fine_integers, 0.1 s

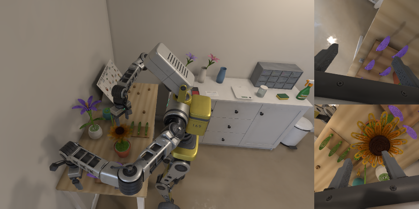R 350 125 292, 1 0 -100, 40 92 0, 60. L 440 440 201, 0 0 -100, 39 -92 0, 110. Base. Camera 25 753 1031, 15 -73 -66, -97 -23 4
34980,12536,29192,6334,30674,-25,6038,43988,43984,20146,-30769,-6192,17,11000,0,0,0

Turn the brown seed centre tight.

34456,7497,30411,6254,30624,-42,6038,43982,43973,20153,-30763,-6193,13,11000,-8,0,-1
